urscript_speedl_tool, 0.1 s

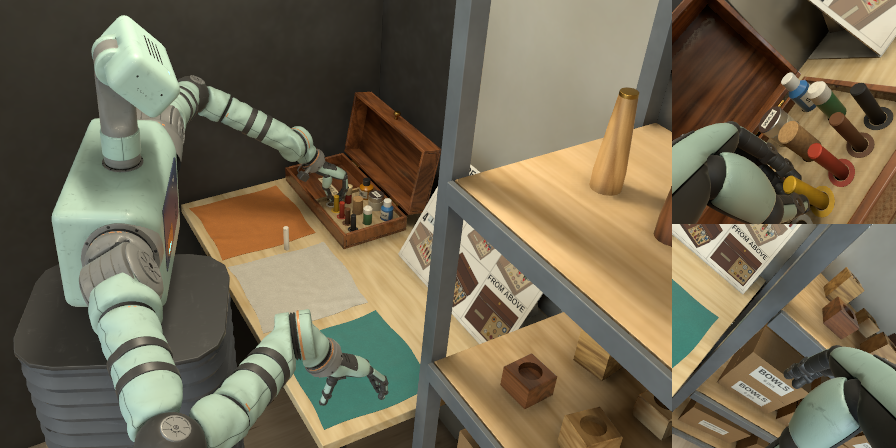R 32 1016 894, 0 100 0, 97 0 23, 81, tips 13 -10 103, 18 89 104, 3 90 105. L 7 1145 1696, 5 100 -1, -97 5 -25, 6, tips 13 -28 104, 18 -49 106, 3 -43 104. Base. Camera 1218, 0 59 81, 100 0 0

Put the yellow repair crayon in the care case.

speedl(in_tool([0.000, 0.000, 0.000, 0.00, 0.00, 0.00]), a=5) # right
rq_move(0) # right
set_thumb([0.000, 0.000, 0.000]) # right
set_index([0.000, 0.000, 0.000]) # right
set_middle([0.000, 0.000, 0.000]) # right
speedl(in_tool([0.000, 0.000, 0.000, 0.00, 0.00, 0.00]), a=5) # left
rq_move(230) # left
set_thumb([-0.002, 0.009, 0.001]) # left
set_index([0.003, -0.010, 0.001]) # left
set_middle([0.000, -0.010, 0.000]) # left
set_base([0.000, 0.000, 0.00])
